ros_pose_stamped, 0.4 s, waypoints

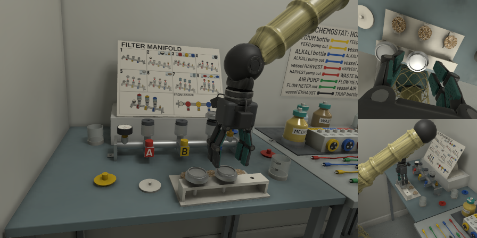R 574 -106 112, 1 0 -100, -31 -95 0, 66. Camera 215 298 362, 79 -54 -29, -54 -84 8
pose: {position: {x: 0.5741, y: -0.1059, z: 0.1120}, orientation: {x: -0.988, y: 0.157, z: -0.003, w: 0.001}}
gripper: {position: 0.0658}

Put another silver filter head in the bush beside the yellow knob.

pose: {position: {x: 0.5715, y: -0.1057, z: 0.0760}, orientation: {x: -0.988, y: 0.157, z: -0.003, w: 0.001}}
